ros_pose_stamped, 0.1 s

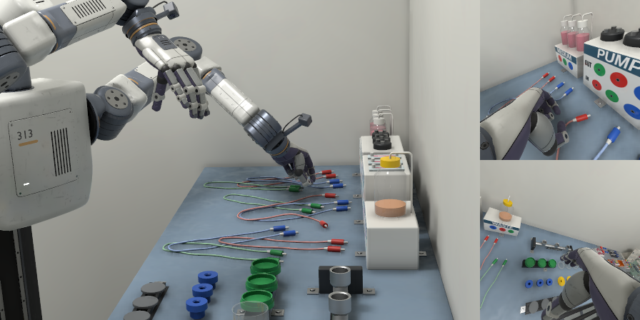R 445 77 345, 0 0 -100, 100 0 0, 96, tips 15 -12 123, 21 106 124, 4 106 125, -13 107 122, -28 104 102. L 339 655 32, 39 16 -91, 37 -93 0, 6, tips 18 -32 107, 18 -62 108, 6 -43 74, -10 -40 66, -21 -39 60. Base. Camera 1456 -972 614, -62 74 -25, 78 63 -5
right_pose: {position: {x: 0.4445, y: 0.0766, z: 0.3449}, orientation: {x: -0.707, y: -0.707, z: 0.000, w: 0.000}}
right_gripper: {position: 0.0960}
right_thumb: {thumb_x: 0.0149, thumb_y: -0.0120, thumb_z: 0.1231}
right_index: {index_x: 0.0211, index_y: 0.1056, index_z: 0.1242}
right_middle: {middle_x: 0.0039, middle_y: 0.1063, middle_z: 0.1253}
right_ring: {ring_x: -0.0126, ring_y: 0.1067, ring_z: 0.1216}
right_little: {little_x: -0.0281, little_y: 0.1044, little_z: 0.1022}
left_pose: {position: {x: 0.3394, y: 0.6546, z: 0.0316}, orientation: {x: -0.959, y: -0.184, z: -0.212, w: 0.041}}
left_gripper: {position: 0.0056}
left_thumb: {thumb_x: 0.0176, thumb_y: -0.0322, thumb_z: 0.1067}
left_index: {index_x: 0.0178, index_y: -0.0621, index_z: 0.1079}
left_middle: {middle_x: 0.0062, middle_y: -0.0435, middle_z: 0.0740}
left_ring: {ring_x: -0.0096, ring_y: -0.0403, ring_z: 0.0661}
left_little: {little_x: -0.0214, little_y: -0.0391, little_z: 0.0600}
base: {forward: 0.0000, left: 0.0000, turn_left: 0.000}

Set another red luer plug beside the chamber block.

right_pose: {position: {x: 0.4446, y: 0.0769, z: 0.3450}, orientation: {x: -0.707, y: -0.707, z: 0.000, w: 0.000}}
left_pose: {position: {x: 0.3600, y: 0.6609, z: 0.0226}, orientation: {x: -0.962, y: -0.168, z: -0.215, w: 0.034}}
left_gripper: {position: 0.0095}
left_thumb: {thumb_x: 0.0176, thumb_y: -0.0291, thumb_z: 0.1067}
left_index: {index_x: 0.0178, index_y: -0.0641, index_z: 0.1079}
left_middle: {middle_x: 0.0060, middle_y: -0.0436, middle_z: 0.0735}
left_ring: {ring_x: -0.0096, ring_y: -0.0403, ring_z: 0.0662}
left_little: {little_x: -0.0212, little_y: -0.0391, little_z: 0.0601}
base: {forward: 0.0001, left: -0.0002, turn_left: 0.000}
